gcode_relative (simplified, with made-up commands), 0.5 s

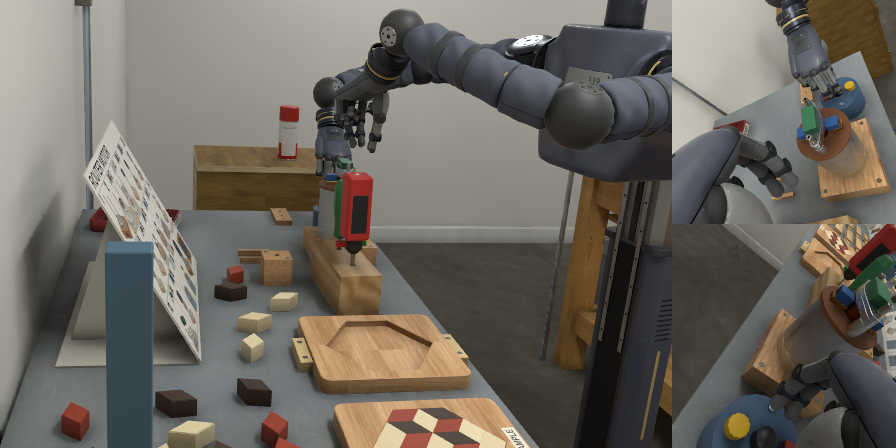R 461 -325 95, 0 0 -100, 24 97 0, 32, tips 15 23 124, 24 70 126, 6 70 125, -10 40 66, -21 39 60. L 541 -52 258, 0 0 -100, -15 99 0, 29, tips 15 -25 125, 24 -69 126, 6 -69 126, -10 -40 66, -21 -39 60. Base. Camera 1147 1190 509, -40 -87 -28, -92 39 7

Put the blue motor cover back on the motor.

T1 G91 G1 X0.9 Y-2.4 Z-24.0 A0.0 B-0.1 C1.4 S31.9
T2 G91 G1 X0.0 Y0.0 Z0.0 A0.0 B0.0 C0.0 S29.3
